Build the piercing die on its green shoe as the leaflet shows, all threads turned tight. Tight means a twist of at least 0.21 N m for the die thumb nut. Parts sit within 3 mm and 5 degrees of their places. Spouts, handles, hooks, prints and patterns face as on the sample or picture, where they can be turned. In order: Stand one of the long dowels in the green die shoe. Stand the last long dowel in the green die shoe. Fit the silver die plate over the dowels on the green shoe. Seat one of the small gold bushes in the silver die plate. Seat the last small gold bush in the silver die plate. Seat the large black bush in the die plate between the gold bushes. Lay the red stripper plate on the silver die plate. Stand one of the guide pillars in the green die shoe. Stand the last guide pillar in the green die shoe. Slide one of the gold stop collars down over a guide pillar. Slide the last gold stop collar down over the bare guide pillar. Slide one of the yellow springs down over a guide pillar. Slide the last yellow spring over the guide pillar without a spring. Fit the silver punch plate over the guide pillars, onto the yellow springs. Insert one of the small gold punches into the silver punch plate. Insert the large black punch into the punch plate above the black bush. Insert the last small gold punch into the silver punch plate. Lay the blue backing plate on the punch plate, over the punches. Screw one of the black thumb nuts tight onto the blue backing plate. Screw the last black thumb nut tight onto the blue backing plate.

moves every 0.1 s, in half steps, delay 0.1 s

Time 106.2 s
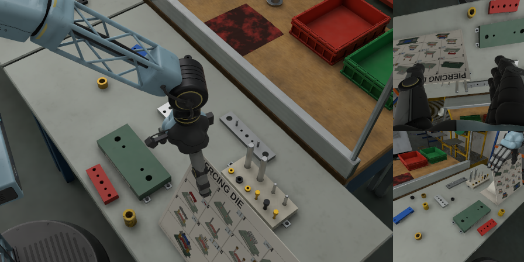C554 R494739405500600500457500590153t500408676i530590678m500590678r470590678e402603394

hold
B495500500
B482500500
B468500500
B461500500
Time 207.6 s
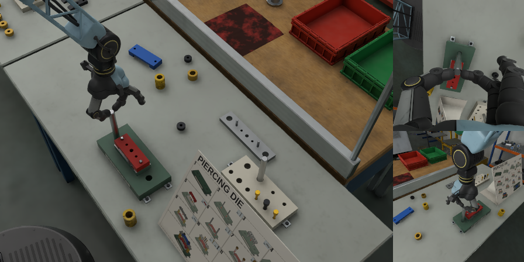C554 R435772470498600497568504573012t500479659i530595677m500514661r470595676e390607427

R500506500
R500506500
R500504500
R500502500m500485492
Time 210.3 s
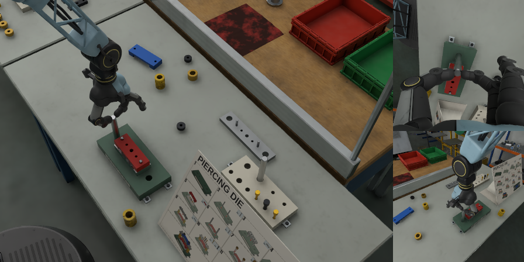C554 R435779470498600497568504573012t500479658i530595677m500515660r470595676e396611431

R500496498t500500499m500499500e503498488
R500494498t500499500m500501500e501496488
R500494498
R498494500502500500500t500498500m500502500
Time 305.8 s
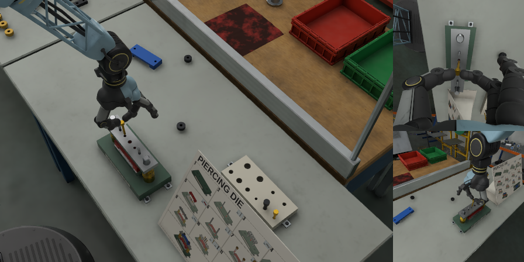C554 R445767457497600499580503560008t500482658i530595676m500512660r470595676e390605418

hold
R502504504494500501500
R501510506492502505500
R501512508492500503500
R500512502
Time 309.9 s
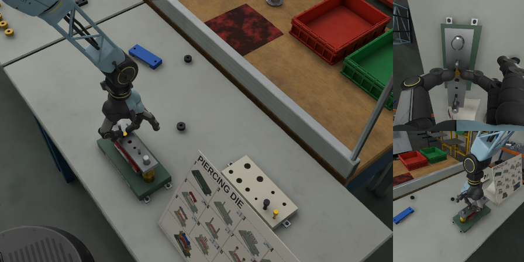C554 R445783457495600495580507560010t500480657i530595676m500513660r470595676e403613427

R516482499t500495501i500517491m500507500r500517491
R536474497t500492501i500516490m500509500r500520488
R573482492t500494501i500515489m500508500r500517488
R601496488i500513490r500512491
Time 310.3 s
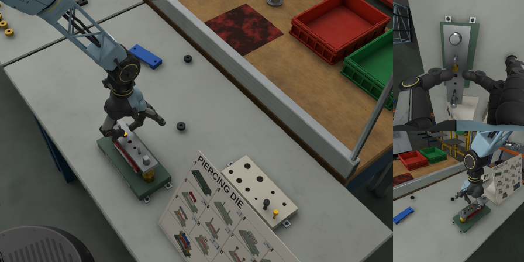C554 R448779457495600495580507560020t500476657i530611668m500520660r470611667e402613425

R620508486t500499500r500507494
R620510486i500505496
R618512484502500498500r500502498
R618512484
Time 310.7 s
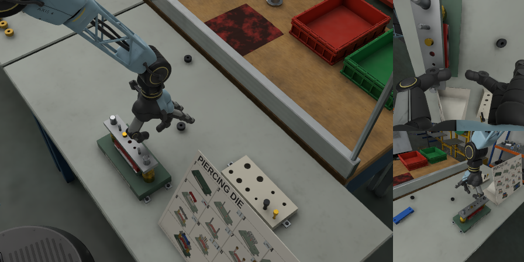C554 R470780455494600495580508560028t500473657i530623658m500524660r470623658e413619423

R616514478502502496500
R615514471e558550477
R613514463
R610514455
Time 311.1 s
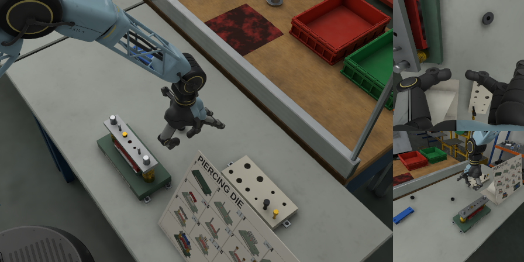C554 R493782450495600496580506559029t500473657i530624657m500524660r470624657e425629419

R606514451
R603514444
R600514436502502496500
R594514430
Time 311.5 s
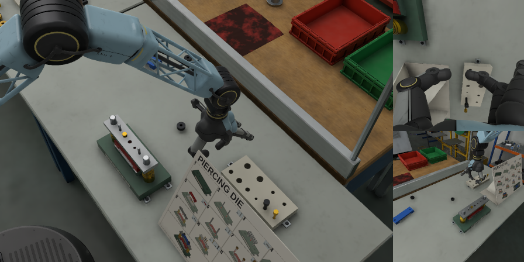C554 R515785441495600496580506559029t500473657i530624657m500524660r470624657e436641413

R589512423
R587514421
R585516419
R583518419
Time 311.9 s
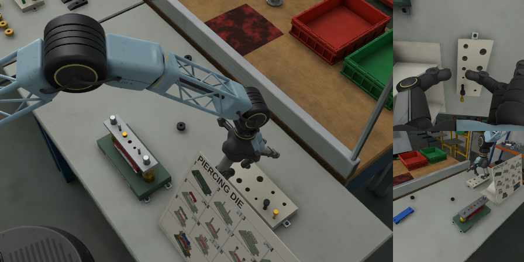C554 R533787426496600497581505559029t500473657i530624657m500524660r470624657e444652405

R576518428502500498500
R563518439
R546516458
R528514472
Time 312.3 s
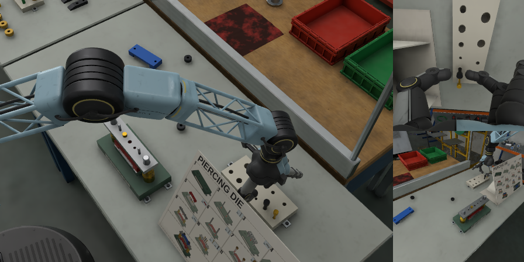C554 R548791411496600499581504559029t500473657i530624657m500524660r470624657e451665398

R515510487
R507508493
hold
hold
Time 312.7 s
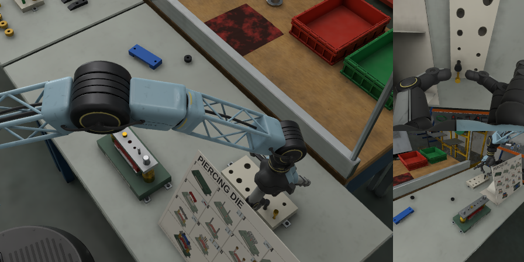C554 R552793408496600499581504559029t500473657i530624657m500524660r470624657e453670396

hold
hold
hold
R500506502
R500512502
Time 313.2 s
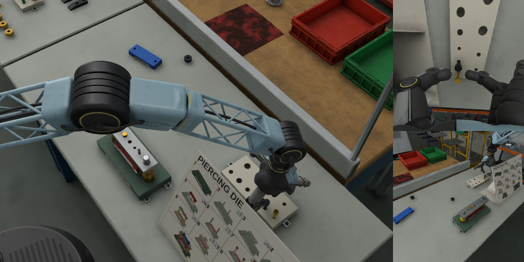C554 R552794407497600498581504559029t500473657i530624657m500524660r470624657e453670396

R498516502498502498500
R498516500
R498514500
R500514500t500502500m500499500
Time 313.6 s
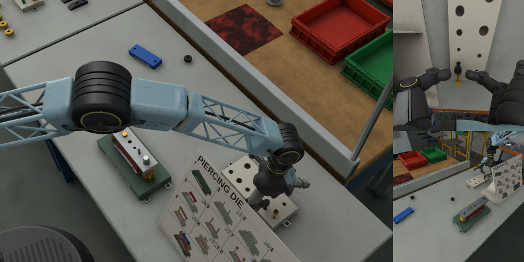C554 R552796408498600498581503558029t500473657i530624657m500524660r470624657e454671397

R500510500t500505500m500495500
hold
R500500500m500495500
Rt500503500m500495500
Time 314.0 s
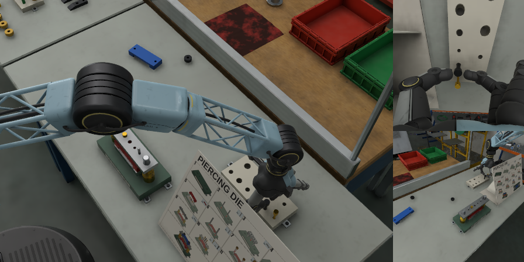C554 R552798408498600498581503558021t500477657i530624657m500520660r470624657e454672397

Rm500496500
Rt500503500m500495500
Rt500504500m500495500
Rt500499500m500500501
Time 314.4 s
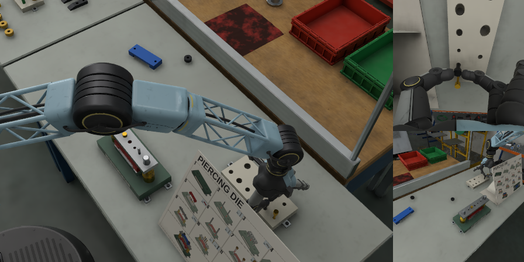C554 R552798408498600498581503558014t500479658i530624657m500516660r470624657e454672397

Rt500501499i500499501m500498498r500499501
Rt500502498i500494505m500496497r500494505
Ri500493506r500493506
R500492500t500503499i500492506m500496499r500492506
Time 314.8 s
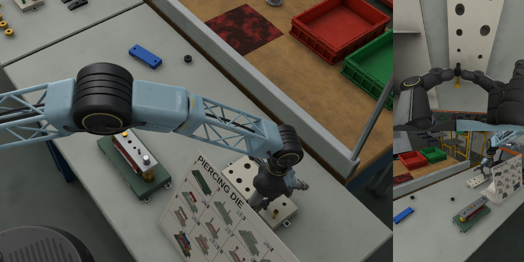C554 R552798408498600498581503558012t500479657i530621660m500515659r470621660e454672397

R500476500i500492506m500495499r500492506
R498460502t500504499i500492506m500495498r500492506
R496450504t500505498i500492505m500493497r500492505
R480448518i500492505m500492496r500492505
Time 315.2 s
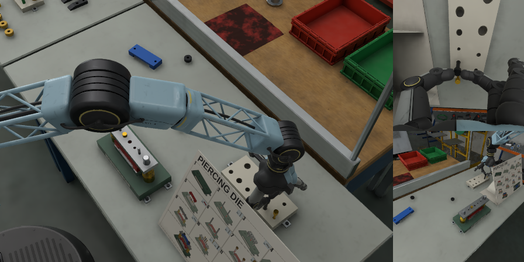C554 R552793408498600498581503558012t500480658i530612667m500514660r470612667e453670397

R456446541t500506497i500492505r500492505
R433448563i500492505r500492505
R420456574500498502500i500492504r500492504
R417466577r500493503e456428526
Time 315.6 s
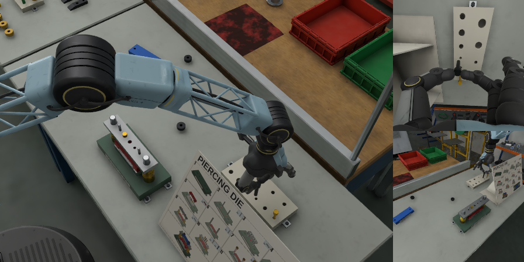C554 R543783417498600498581503558011t500480658i530602673m500514660r470602673e447657400

R415474577i500496502r500495502
R413476577i500496502r500497502
R409478575
R406478568
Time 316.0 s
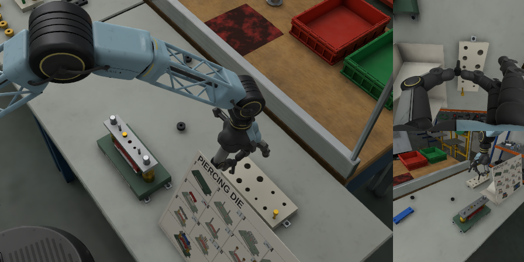C554 R526778432498600498581503559011t500480658i530596676m500514660r470596676e438643406

R401478560500498502500
R395476553
R392478547
R391478537
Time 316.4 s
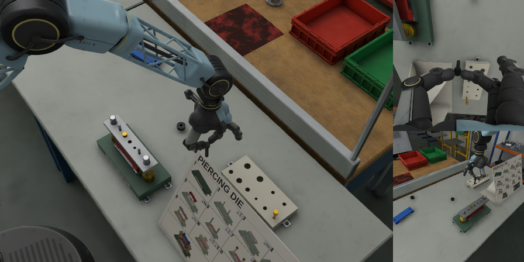C554 R505774444498600497580504559011t500480658i530595676m500514660r470595676e427631413

R387478529
R386478523
R382478514500498502500
R383480508
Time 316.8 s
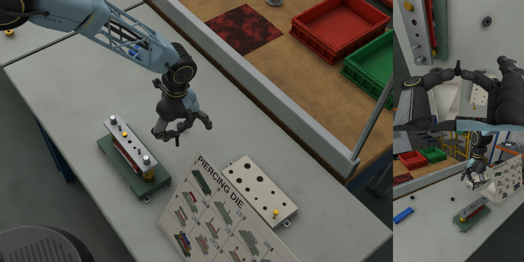C554 R483770449498600497581503559011t500480658i530595676m500514660r470595676e414619416

R383480506
R389484507
R401488506
R421496505
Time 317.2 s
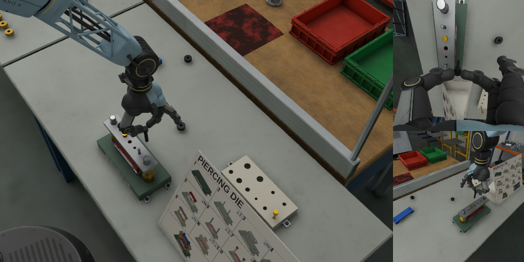C554 R460766451498600497580503560011t500480658i530595676m500514660r470595676e399609416

R446500503
R468504503
R486504501
R494504499
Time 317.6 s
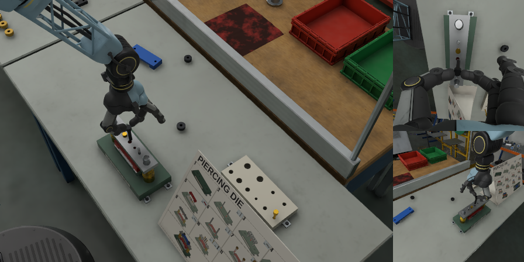C554 R450766451498600497580504560011t500480658i530595676m500514660r470595676e392605416

R498502500502500502500
hold
hold
hold
